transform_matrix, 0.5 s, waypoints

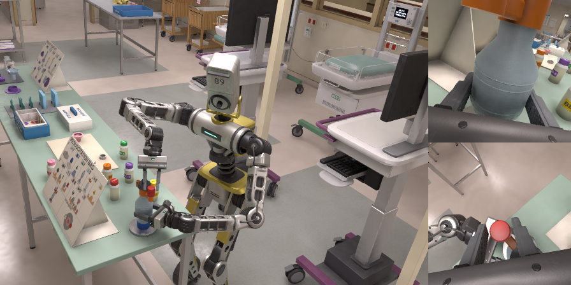R 517 54 240, 43 43 -79, 71 -70 0, 37. L 504 -6 94, 24 -97 -8, -97 -24 0, 70. Base. Camera 1434 1037 1159, -70 -54 -46, -65 76 10
right matrix: 0.558 0.712 0.426 0.517 0.564 -0.703 0.434 0.054 0.609 -0.002 -0.793 0.240; gripper: 0.037
left matrix: 0.021 -0.971 0.239 0.504 -0.082 -0.240 -0.967 -0.006 0.996 0.001 -0.085 0.094; gripper: 0.070
base: 0.000 0.000 0.000

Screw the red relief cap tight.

right matrix: 0.700 0.713 0.041 0.517 0.711 -0.701 0.048 0.054 0.063 -0.004 -0.998 0.237
left matrix: 0.022 -0.971 0.240 0.504 -0.083 -0.241 -0.967 -0.006 0.996 0.001 -0.086 0.094; gripper: 0.060
